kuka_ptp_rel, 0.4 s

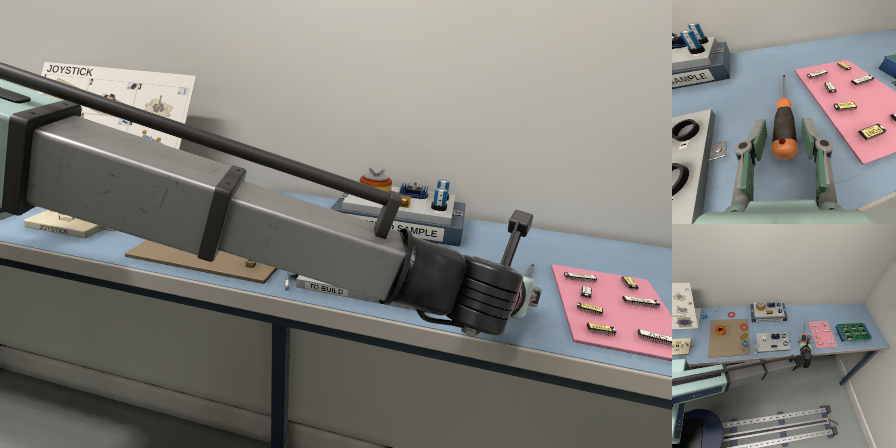R joints -15 74 160 161 73 -56 86, 836 395 39, 26 88 -39, 96 -28 0, 45. Torso joints 699. Base. Camera 734 -294 388, -23 90 -38, 96 27 6

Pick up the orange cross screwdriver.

PTP_REL {A1 -0.74, A2 -0.66, A3 4.5, A4 4.5, A5 0.51, A6 0.87, A7 -0.52}
